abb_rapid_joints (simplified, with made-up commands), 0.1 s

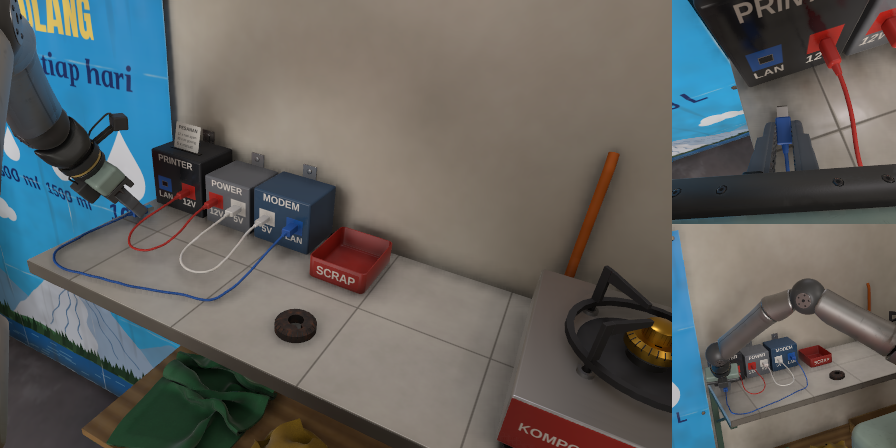R joints -47 54 2 74 -48 46 95, 590 442 26, 56 -15 -82, -25 -97 1, 15. Torso joints 492. Camera 22 -224 464, 80 36 -48, 45 -89 8
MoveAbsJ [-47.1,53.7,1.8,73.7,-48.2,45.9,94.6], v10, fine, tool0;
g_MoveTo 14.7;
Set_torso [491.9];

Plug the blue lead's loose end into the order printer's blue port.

MoveAbsJ [-44.9,50.4,3.6,76.8,-49.8,42.2,90.0], v150, fine, tool0;
g_MoveTo 0.0;
